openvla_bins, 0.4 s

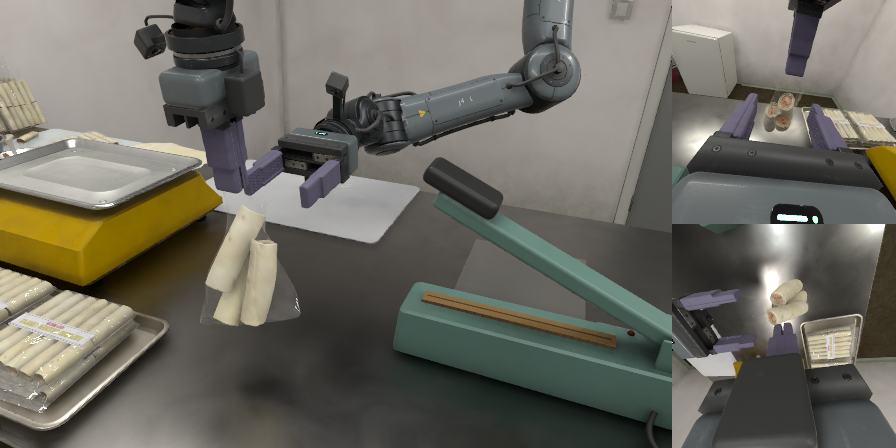R -111 -49 543, 5 84 54, -43 51 -75, 2. L -68 -44 613, -46 50 -73, -88 -21 42, 71. Base. Camera 433, 1 -90 -43

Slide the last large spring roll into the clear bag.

128 128 128 128 128 128 0 119 134 115 126 128 128 192 128 128 128
